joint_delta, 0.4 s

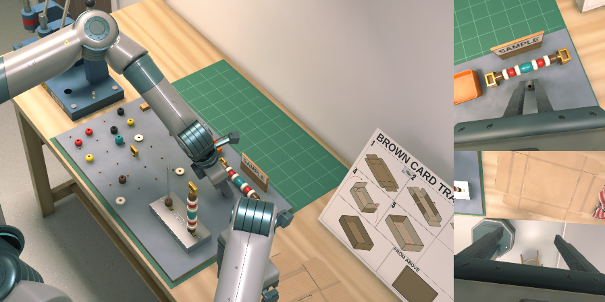R joints 111 74 -88 116 -74 107 -135, 463 -440 272, 0 0 -100, 0 -100 0, 128. L joints 101 7 -122 88 -101 54 82, 706 -28 29, 37 -4 -93, -10 -100 0, 23. Torso joints 674. Base. Camera -8 -986 1480, 40 54 -74, 84 -54 5

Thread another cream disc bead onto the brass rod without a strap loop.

R500500500501500500500500 L557513518532550524484477 B500500500
